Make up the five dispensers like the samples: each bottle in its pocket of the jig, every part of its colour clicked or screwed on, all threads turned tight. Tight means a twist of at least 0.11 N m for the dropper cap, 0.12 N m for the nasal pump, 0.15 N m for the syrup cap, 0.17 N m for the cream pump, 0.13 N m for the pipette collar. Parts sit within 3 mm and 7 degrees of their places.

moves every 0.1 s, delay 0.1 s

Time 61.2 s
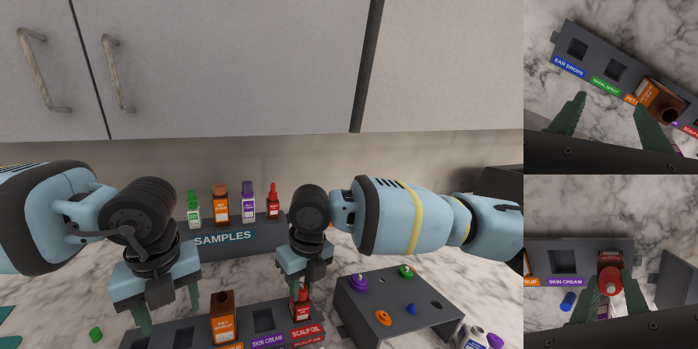C520 R522593322500600500595500531028e593534293 L460583302500600500588500548064e387523278

R501502501501555500500e499494499
R501502501501554500500
R501502501500554500500e501492498
R501502501500555500500
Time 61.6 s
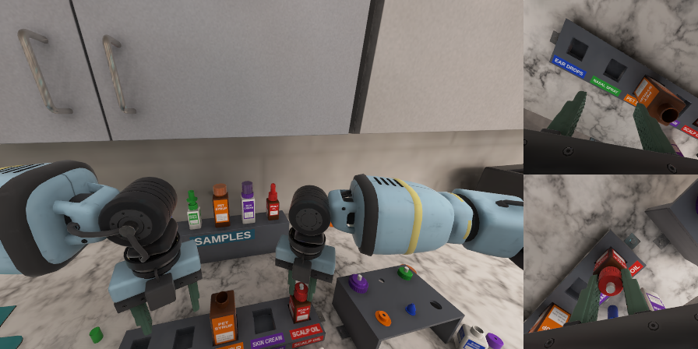C520 R523593322500600500588500453028e593532292 L460583302500600500588500548064e387524278

R501502500500555499500
R501502500500555499500e498494499
R501502500500551500500
R501502500500532500500
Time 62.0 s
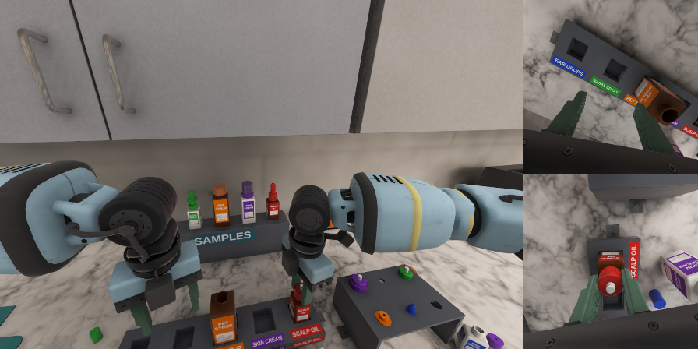C520 R522593322500600500526500404028e592529292 L460583302500600500588500548064e387524278

R501502500500512500500
hold
hold
R501502500500500499512
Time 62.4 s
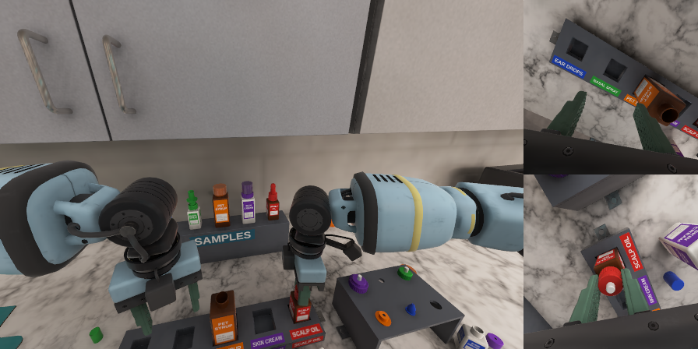C520 R522593322499600500498500400028e592529291 L460583302500600500588500548064e387524278

hold
hold
hold
R500500500500496500500
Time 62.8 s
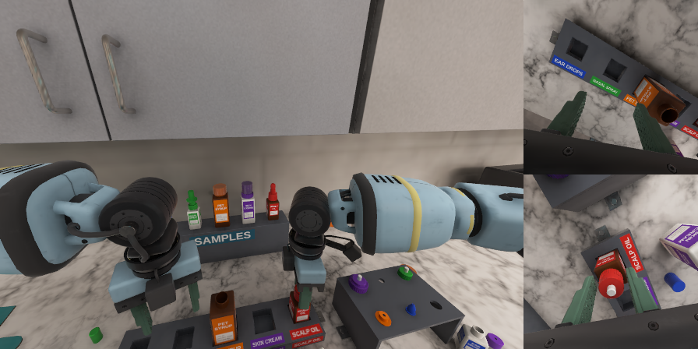C520 R523594322500600500497500400040e592529291 L460583302500600500588500548064e387524278

R500500500500479501500e500500500
R500500501500460501500
R500500501500451500500
R500500500500450500500
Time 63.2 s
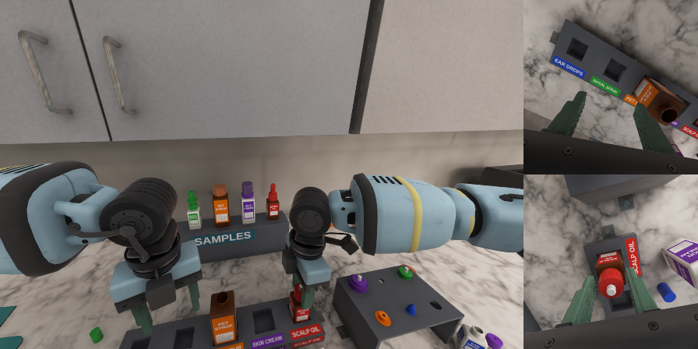C520 R523594322500600500527500404040e592529292 L460583302500600500588500548064e387524278

R500499500500450500500e501505501
R500499500500449500500
R499500501500449500500
R499500501500449500500e500504501
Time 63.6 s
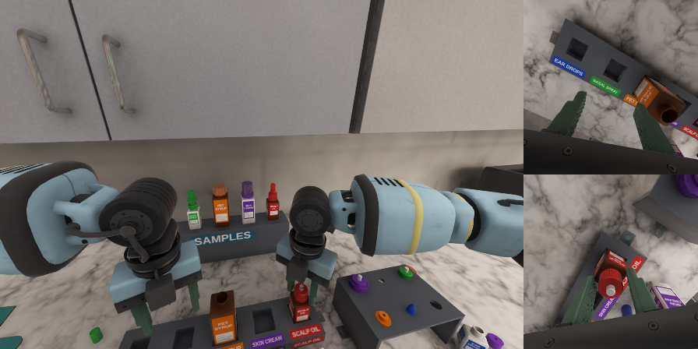C520 R523594322500600500586500448040e593532292 L460583302500600500588500548064e387524278

R500500500500450500500
R500500500500450500500
R499500500500449500500e500505501
R499500500500449500500
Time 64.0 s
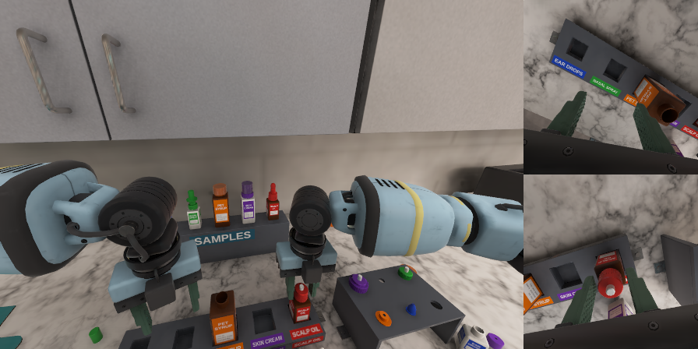C520 R523593322500600500598500520040e593535292 L460583302500600500588500548064e387523278

R499500500500449500500
R500501500500450500500e500505501
R500500500500450500500
R500499499500453500500
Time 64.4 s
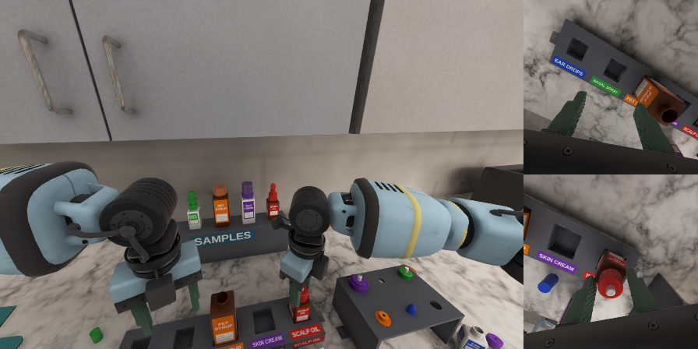C520 R522594322499600500557500582040e593537293 L460583302500600500588500548064e387524278

R500500500500470500500
R500500500500489500500
hold
hold
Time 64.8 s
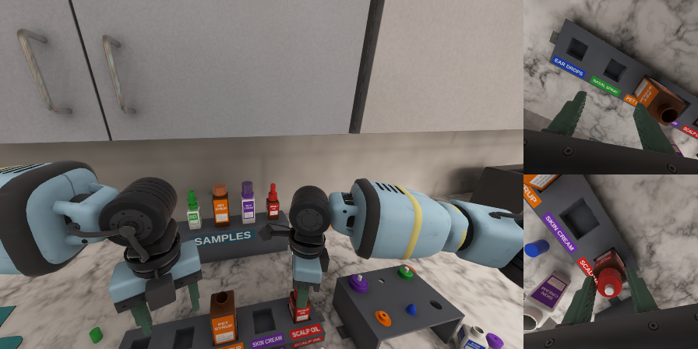C520 R522594322499600500516500599040e593539293 L460583302500600500588500548064e387524278

R500500500500500500485
hold
hold
hold
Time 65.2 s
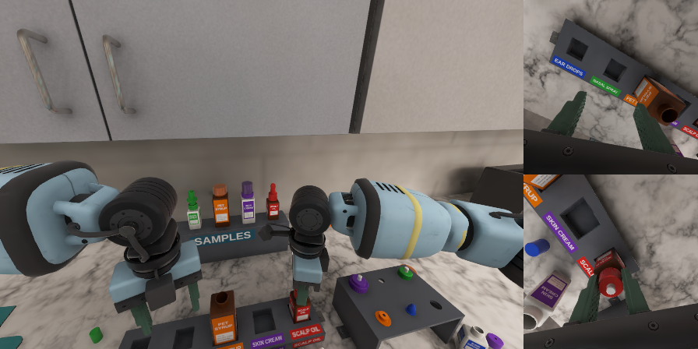C520 R522594322499600500515500599029e593539293 L460583302500600500588500548064e387524278

R500501500500504500500e498495500
R500501500500521500495
R500501500500539500500
R500501501500548499500
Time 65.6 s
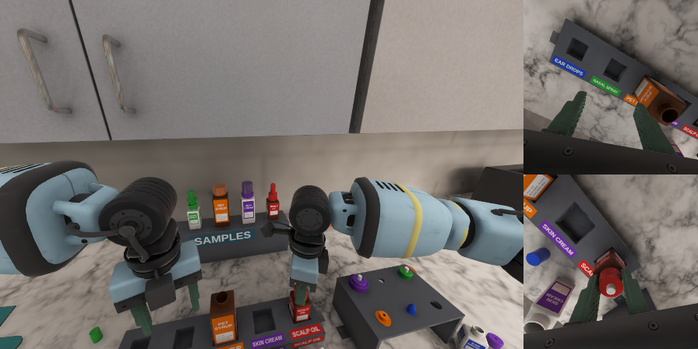C520 R522593322499600500535500594029e593537293 L460583302500600500588500548064e387524278

R500502501500549500500e498496500
R501502500500549500500
R501502500500549500500
R501502501500549500500e499493499
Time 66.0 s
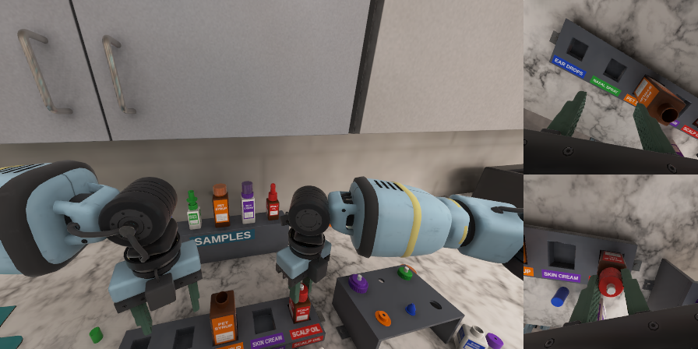C520 R523594322500600500592500538029e593536293 L460583302500600500588500548064e387524278

R500502501500550500500
R500502500500550500500
R501502500500549500500
R501502500500549501500e501493498
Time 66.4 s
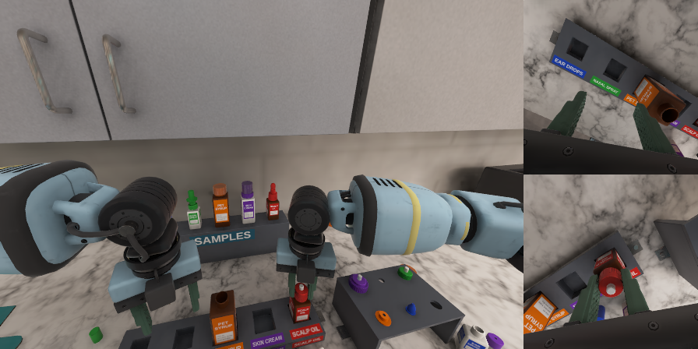C520 R523593322500600500597500475029e592533292 L460583302500600500588500548064e387524278

R501502500500550500500
R500502500500550500500
R501501500501550500500
R500501500500551500500
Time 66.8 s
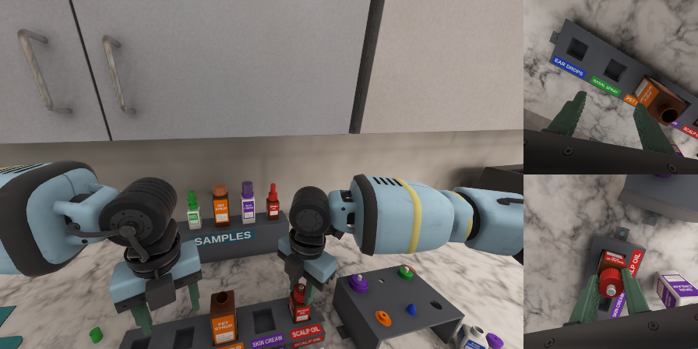C520 R523594322500600500556500417029e592531292 L460583302500600500588500548064e387524278

R500501500500547500500e497493499
R500501500500530499500
R500500500500512500500
hold
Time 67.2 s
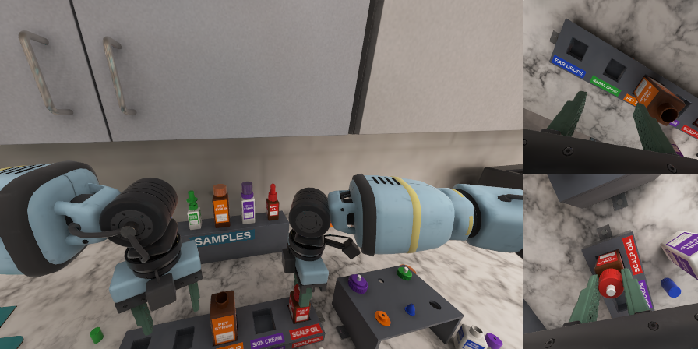C520 R523594322500600500506500400029e592529292 L460584302500600500588500548064e387524279

R500500501500501500500
R500500501500501500518
hold
hold
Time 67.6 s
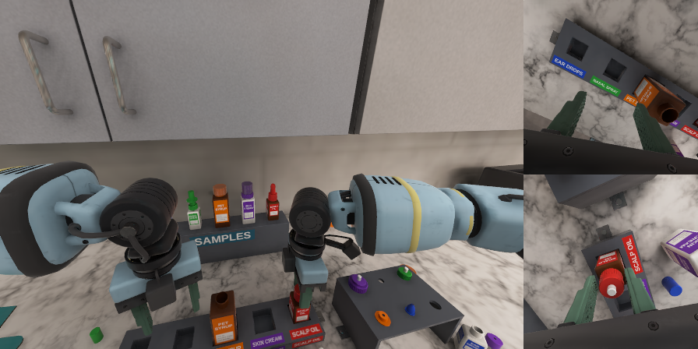C520 R523594322500600500505500400044e592529292 L460584302500600500588500548064e387524279

hold
R500498499
R500488500
R501476500
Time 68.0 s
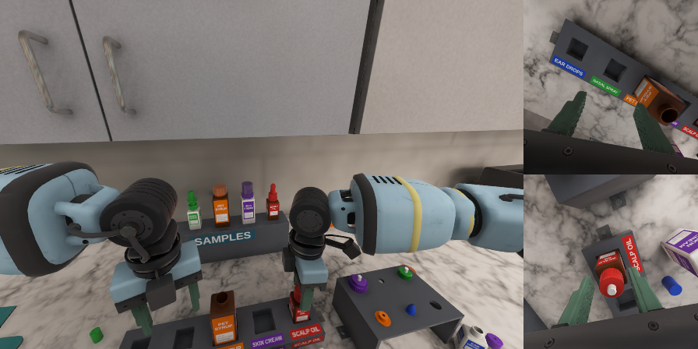C520 R523594322500600500505500400047e592529291 L460584302500600500588500548064e387524278

R504471500500498500500
R509473498500496499500 L502499500
R519479497500492500500 L510494498
R530485496500488500500e525496486 L521490496
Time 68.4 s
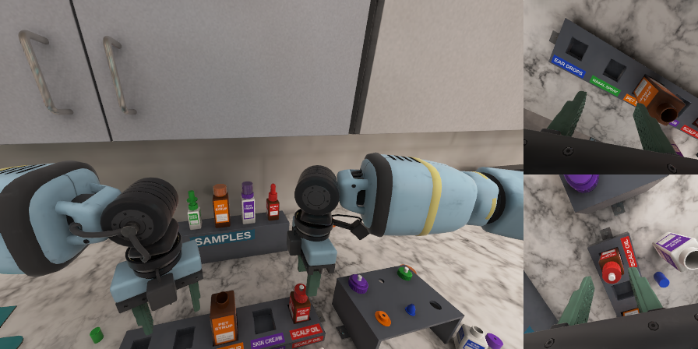C520 R526582322500600500509500400047e594525289 L461583302500600500588500548064e388524279

R539489495500485500500e532499482 L535490493
R544491493500483500500e535502479 L544492491
R546492493500482500500e535503477 L549495490
R545495493499481500500 L550499490
